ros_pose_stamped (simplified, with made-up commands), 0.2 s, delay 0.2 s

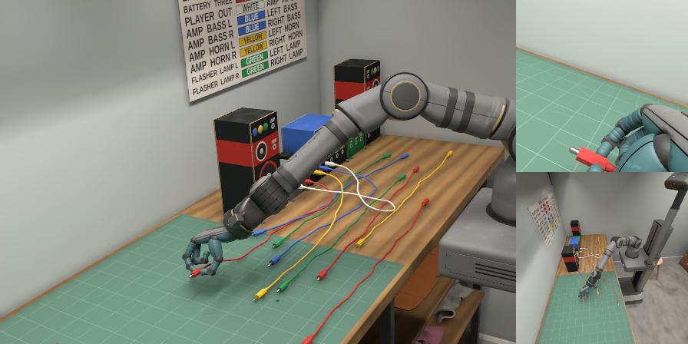R 579 418 46, 3 53 -85, 100 0 3, 3, tips 15 27 90, 16 48 92, 5 37 54. Base. Camera -161 1218 664, 54 -76 -35, -83 -56 -7
pose: {position: {x: 0.5790, y: 0.4176, z: 0.0460}, orientation: {x: -0.678, y: -0.681, z: -0.207, w: 0.183}}
gripper: {position: 0.0026}
thumb: {thumb_x: 0.0151, thumb_y: 0.0274, thumb_z: 0.0899}
index: {index_x: 0.0160, index_y: 0.0479, index_z: 0.0921}
middle: {middle_x: 0.0054, middle_y: 0.0372, middle_z: 0.0545}
base: {forward: 0.0000, left: 0.0000, turn_left: 0.000}

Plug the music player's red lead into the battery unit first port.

pose: {position: {x: 0.5792, y: 0.4148, z: 0.0478}, orientation: {x: -0.678, y: -0.681, z: -0.208, w: 0.184}}
gripper: {position: 0.0000}
thumb: {thumb_x: 0.0154, thumb_y: 0.0312, thumb_z: 0.0885}
index: {index_x: 0.0164, index_y: 0.0439, index_z: 0.0903}
middle: {middle_x: 0.0054, middle_y: 0.0372, middle_z: 0.0546}
base: {forward: 0.0011, left: -0.0678, turn_left: 0.000}
